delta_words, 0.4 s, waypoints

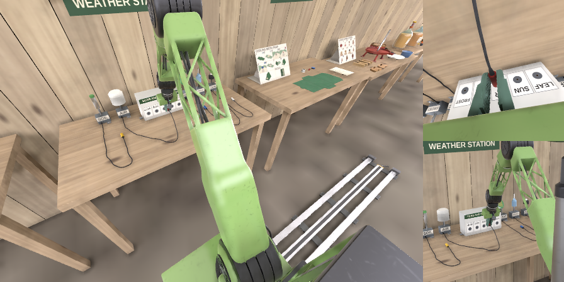R -279 594 933, -18 94 29, -84 0 -54, 14. Base. Camera 670, 0 68 73, 100 0 0

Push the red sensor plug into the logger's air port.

R left 7 down 23 away 12 close 14 B500500500
